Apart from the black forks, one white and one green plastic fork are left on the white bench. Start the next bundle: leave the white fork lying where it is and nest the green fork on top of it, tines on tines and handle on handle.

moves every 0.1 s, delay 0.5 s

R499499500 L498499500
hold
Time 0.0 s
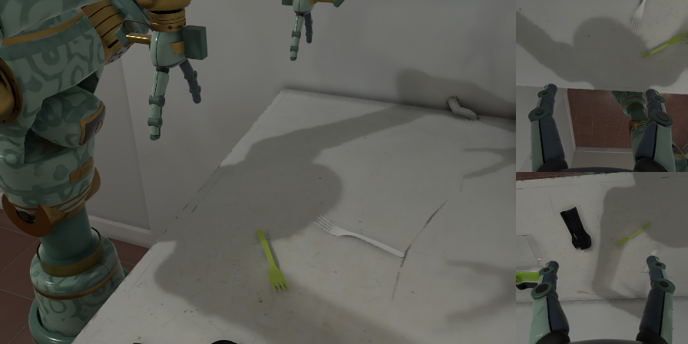C532 R477556372500600500536500593083t500451596i500549597e428524333 L520563450500600500464500407083t500550596i500451597e480531498

R498500500
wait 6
L499500498t500499500i500501500
L497505490500503500500t500491499i500511497
L495511480500508500500t500488496i500512496
L493517468500512501500t500489494i500512493
L492523459501515501500t500491492i500512490
L491526455501516501500t500487491i500511491
L491527455500516501500i500510494e516502465
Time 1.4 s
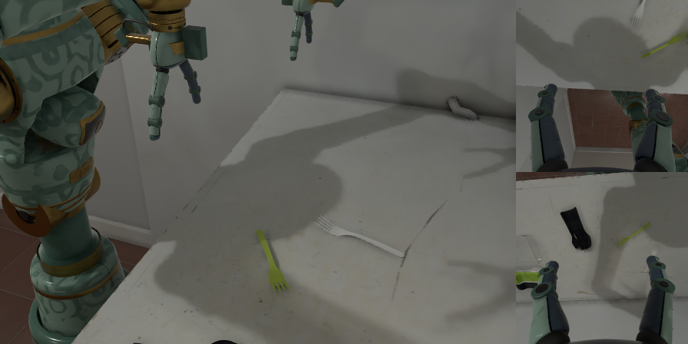C532 R477557372500600500536500593083t500451596i500549597e428524333 L520563450500600500464500407083t500549596i500451597e480531498

L491528456500516500500t500493497i500510498
L492529458501516500500t500491499i500505500
L492531459501517501500i500505500
R499499500 L492532459500517501500t500492499i500503499
L492532460500516501500t500489496i500512494
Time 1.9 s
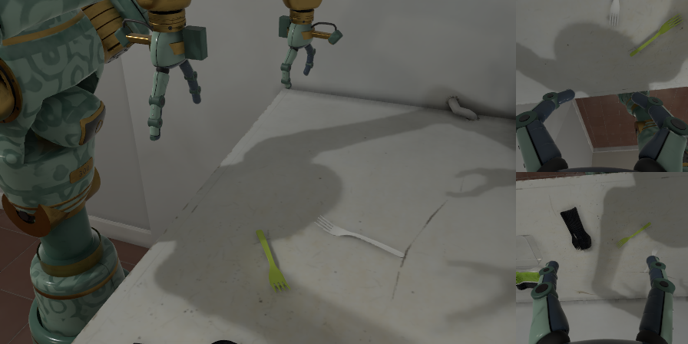C532 R477557371500600500536500593083t500451596i500549597e428524333 L517573432498600502443500418048t500531588i500472587e487532486

L492534462501516500500t500501499i500506498e505519459
L492536464501517500500t500494496i500516491e502520458
L493537466501516500500t500505502i500495503
L494538469501516500500
L494537474500515500500
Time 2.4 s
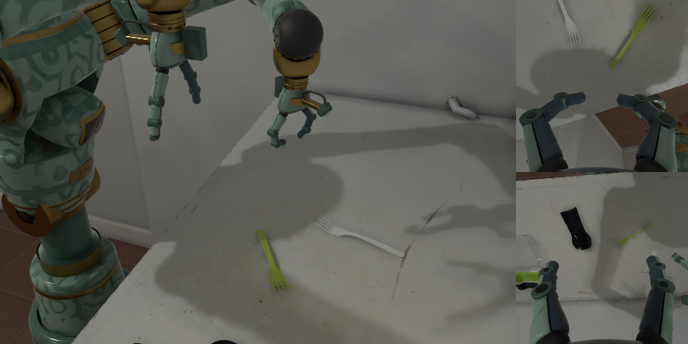C532 R477557371500600500536500593083t500451596i500549597e428524333 L513590408498600503421500439026t500518584i500481585e494537466

L496529483500511500500
L498518491500507500500
L498508497
hold
hold
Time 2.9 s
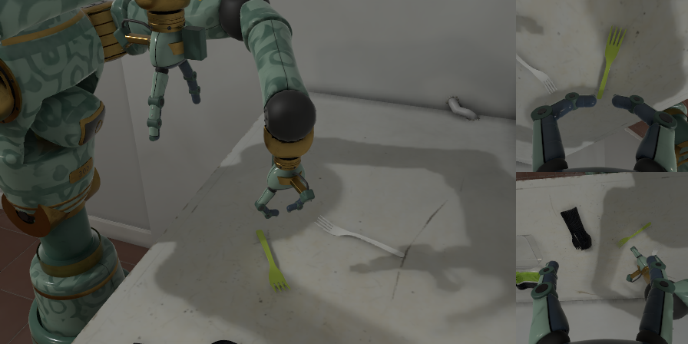C532 R477557371500600500536500593083t500450596i500549597e428524333 L509611388498600506406500466017t500515584i500488583e494549444

hold
L499499501
hold
L499499502
hold
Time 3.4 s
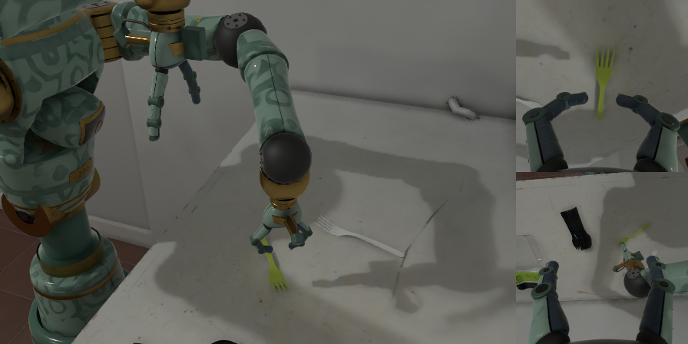C532 R477557371500600500536500593083t500450596i500549597e428524333 L508620383499600507403500478024t500518584i500483585e493556438

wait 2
L496505510
L494512519
L494517523500501500500e505503515
L495519523e504503512
L496519518e503508509
L496518513
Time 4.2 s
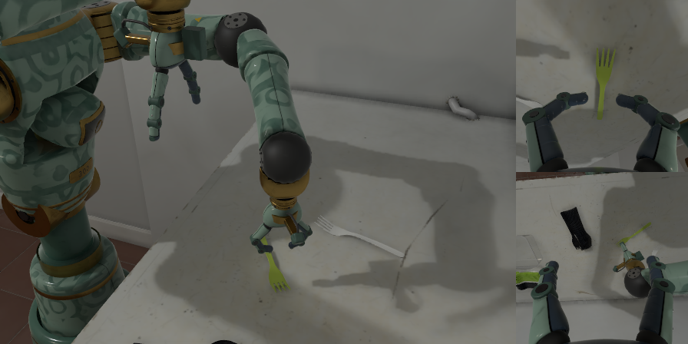C532 R477557371500600500536500593083t500450596i500549597e428524333 L508620383499600507403500478024t500518584i500483585e493556438

L497514508
L498512504
L499509502
L499507501
L499503501
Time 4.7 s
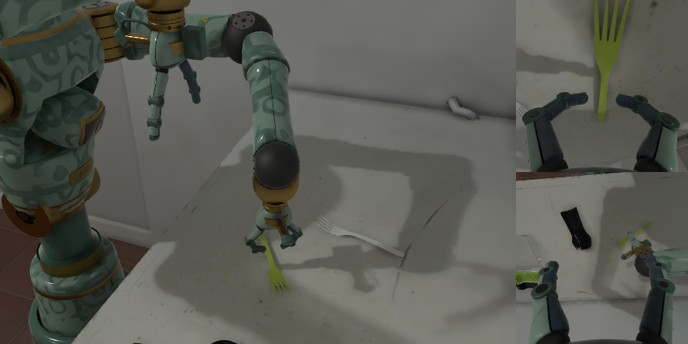C532 R477556371500600500536500593083t500450596i500549597e428524333 L506630393499600507402500478024t500518584i500483585e496557445

L499500501
hold
hold
L499499500t500494500i500505500
L499500499
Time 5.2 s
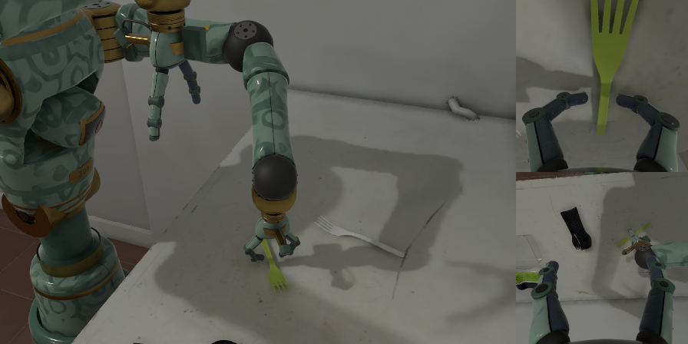C532 R477557371500600500536500593083t500450596i500549597e428524333 L505636395499600507402500478024t500518584i500483585e496561446

Li500505500
L499499500t500498500i500505500
Lt500498500i500505500
Lt500498500i500505500
Lt500497500i500505500
Lt500496500i500505500
Lt500496500i500505500
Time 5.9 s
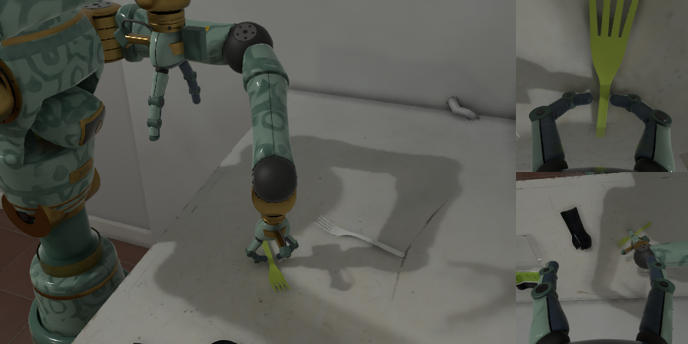C532 R477557371500600500536500593083t500450596i500549597e428524333 L505636394499600507402500478014t500512584i500488585e496562446

Lt500500499i500503498
hold
hold
Lt500499499i500501499
hold
hold
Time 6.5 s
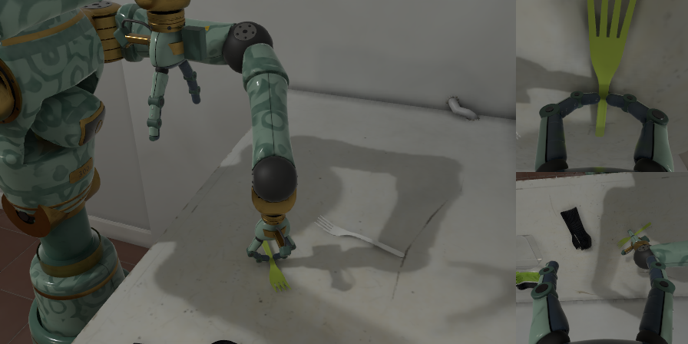C532 R477557371500600500536500593083t500450596i500549597e428524333 L505636394499600507402500478005t500509585i500493586e496562446

L499496501i500502499
L499492501500501500500
L500486502500505500500
L502482503500510500500
L503483503500518500500
L503486503500526500500
L504488504500529500500e500492504
L505489504500529500500
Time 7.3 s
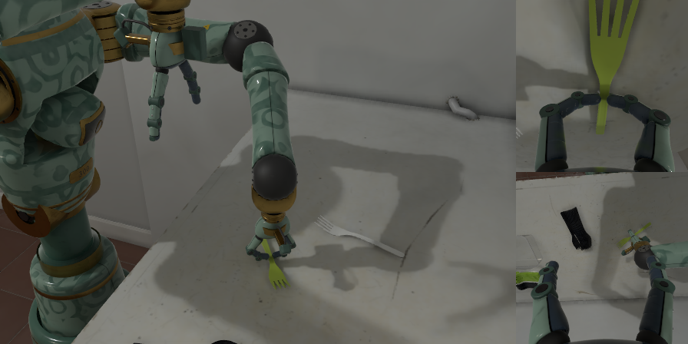C532 R477557371500600500536500593083t500450596i500549597e428524333 L505635394499600507402500479005t500510584i500494584e496561446

L506490505500529500500
L507492506500529501500
L509493506500529500500
L509494506500529500500
L509496507500529500500
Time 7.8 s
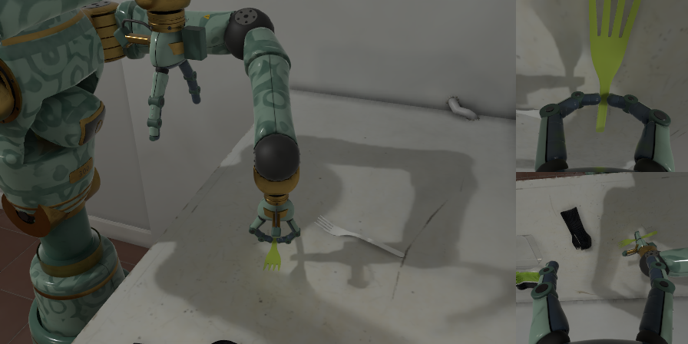C532 R477557371500600500536500593083t500450596i500549597e428524333 L507627395501600507401500516005t500510584i500494584e496556449

L509497507500529500500e501500504
L510498507500529500500e501500503
L510499507500529500500e501503504
L510499507500529500500e500503507
L509500507500529500500e500503506
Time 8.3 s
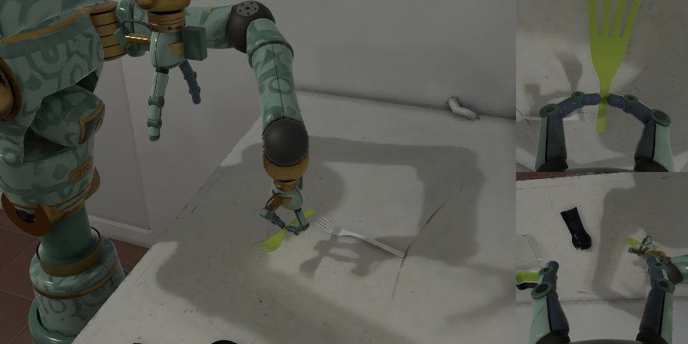C532 R477557371500600500536500593083t500450596i500549597e428524333 L512623398504600506425500566005t500510584i500494584e497555453

L509501507500529500500e501505503
L510502506500529500500e500506505
L510501506499529500500e500504505
L509502507500529500500
L509502507500529500500
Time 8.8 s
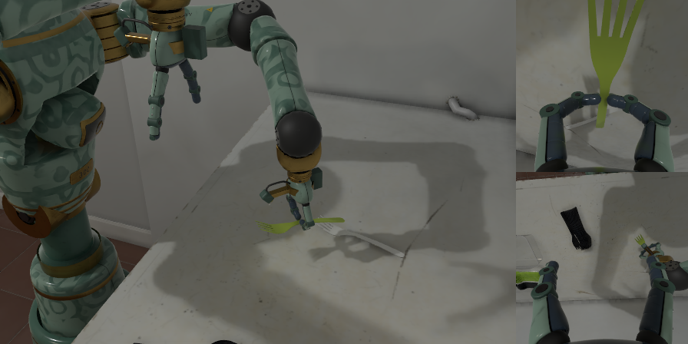C532 R477556371500600500536500593083t500450596i500549597e428524333 L518622401506600502470500595005t500510584i500494584e497555456

L508502506500527500500
L506501505500520500500
L503500503500512500500
L501500502500506500500
hold
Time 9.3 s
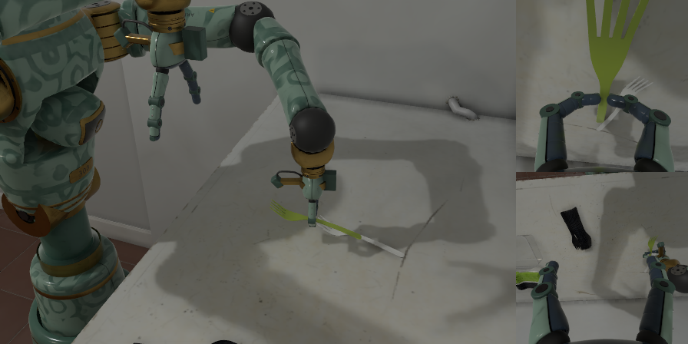C532 R477557371500600500536500593083t500450596i500549597e428524333 L524623405506600499524500597005t500510584i500494584e497557459

hold
L511500502
L523501503
L528502503500500499500
L527502503499501499500
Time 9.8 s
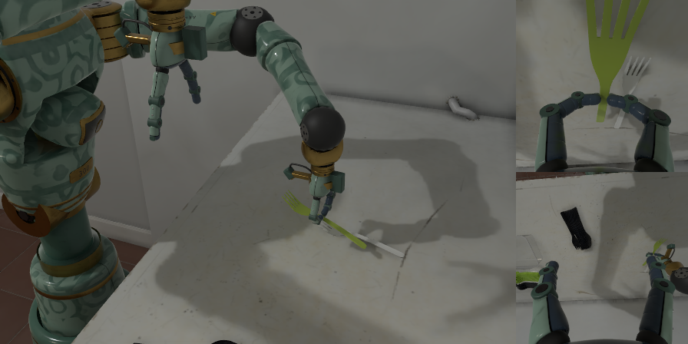C532 R477557371500600500536500593083t500450596i500549597e428524333 L527624406505600497554500584005t500510584i500494584e498559461

L521501503
L514502503
L507506502
L501509501
L499510501500500499500
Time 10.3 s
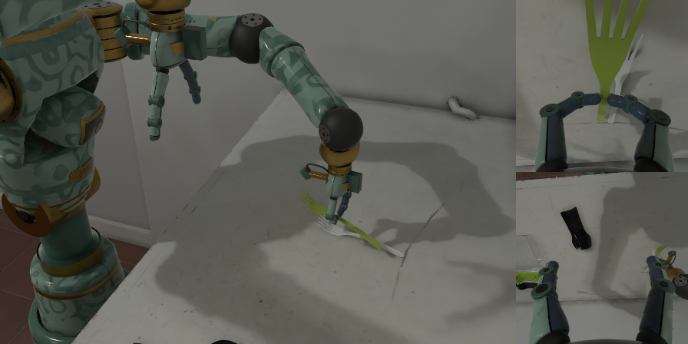C532 R477557371500600500536500593083t500450596i500549597e428524333 L536625407506600497554500584005t500510584i500494584e497562457

L499511501
L498511501
L498510501
L498508501
L498504501
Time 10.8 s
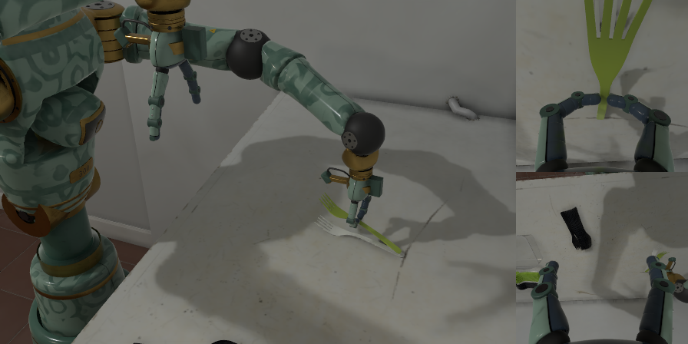C532 R477557371500600500536500593083t500450596i500549597e428524333 L543628408506600496555500584005t500510584i500494584e496567452

L498502501
L498502501
hold
hold
hold
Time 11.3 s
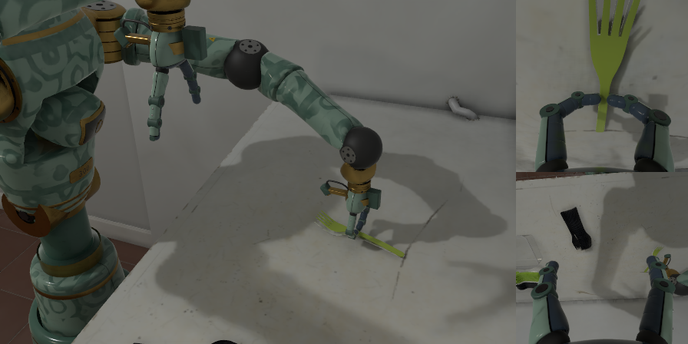C532 R477557371500600500536500593083t500450596i500549597e428524333 L544634408506600496555500584005t500510584i500494584e495571450

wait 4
Li500501499
Lt500500499i500501500
Lt500502500i500498500
Lt500505500i500495500
Lt500510500i500488500
Lt500513501i500484500
hold
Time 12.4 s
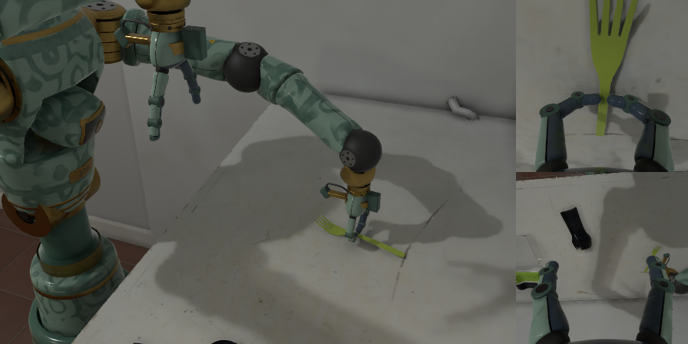C532 R477557371500600500536500593083t500450596i500549597e428524333 L543635408506600496555500584005t500510584i500494584e495571449

Lt500505501i500492500
hold
hold
hold
hold
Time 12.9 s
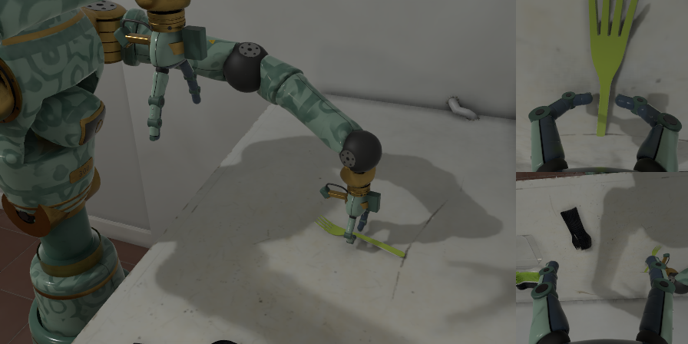C532 R477557371500600500536500593083t500450596i500549597e428524333 L543636408506600496555500584024t500519584i500484585e495571449

L497497501t500500499
L497493501
L498488502
L497483502e503488503
L493477504e504481511
L487470508
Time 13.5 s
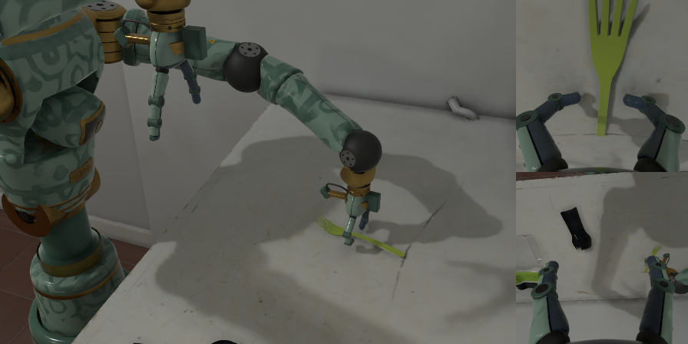C532 R477557371500600500536500593083t500450596i500549597e428524333 L543635408506600496555500584037t500524585i500477584e495571449

L483467512
L481469513
L484475511
L490481507
L495488503
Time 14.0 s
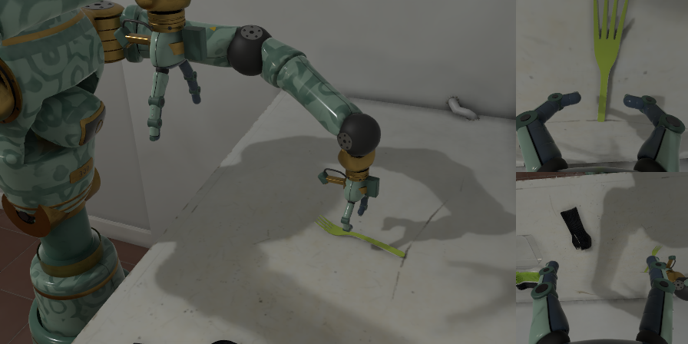C532 R477557371500600500536500593083t500450596i500549597e428524333 L542627409506600496555500584037t500524584i500477584e497565453

hold
hold
hold
hold
hold
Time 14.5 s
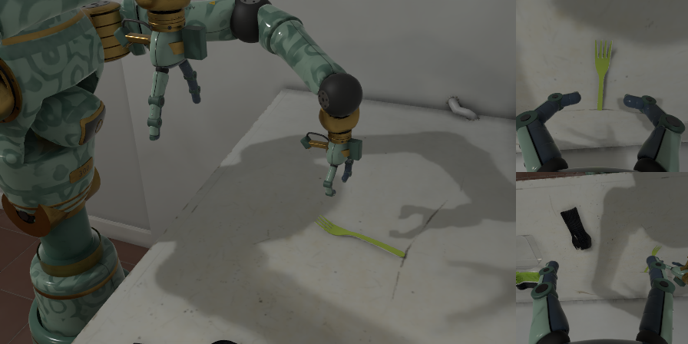C532 R477557371500600500536500593083t500450596i500549597e428524333 L535613414507600496555500584037t500524584i500477584e497555467

L499499500
hold
L499499500
hold
hold
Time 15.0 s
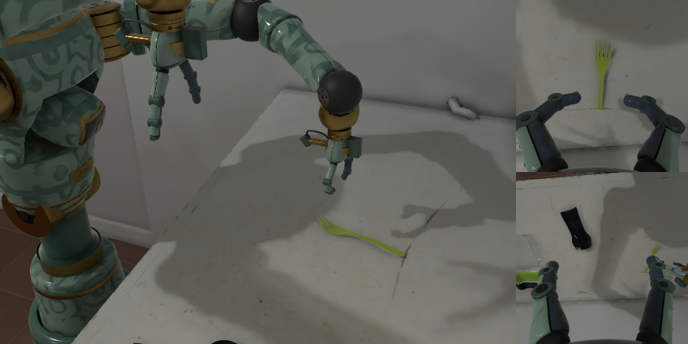C532 R477557371500600500536500593083t500450596i500549597e428524333 L535613414506600496555500584037t500524584i500477584e497554467

hold
hold
hold
hold
hold
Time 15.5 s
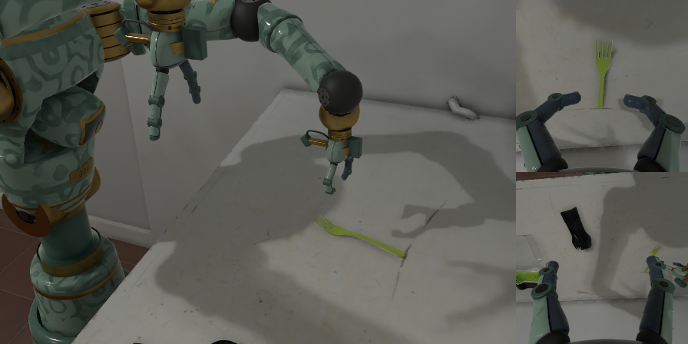C532 R477557371500600500536500593083t500450596i500549597e428524333 L535613414506600496555500584037t500524584i500477584e497554467

done
